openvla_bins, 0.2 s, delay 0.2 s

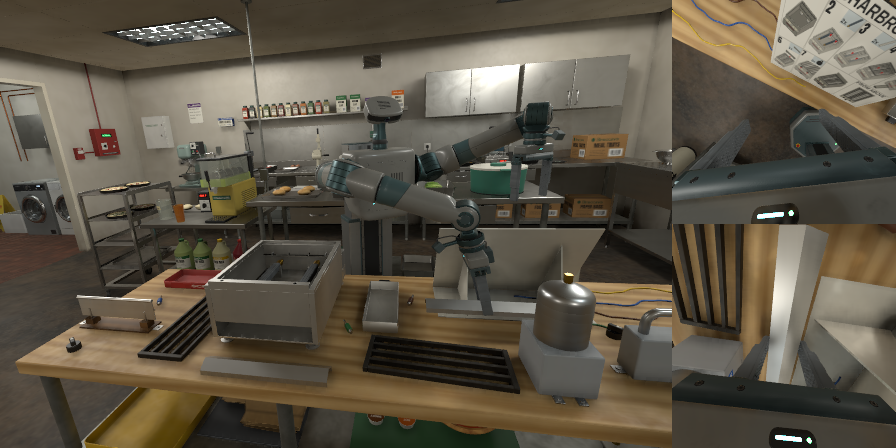R 405 219 892, 29 93 22, 19 -28 94, 54. L 651 -99 1106, 6 96 28, -91 16 -37, 128. Base. Camera 553, -6 -96 -27

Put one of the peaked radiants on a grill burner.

128 128 128 128 128 128 87 128 128 128 128 128 128 255 128 128 128
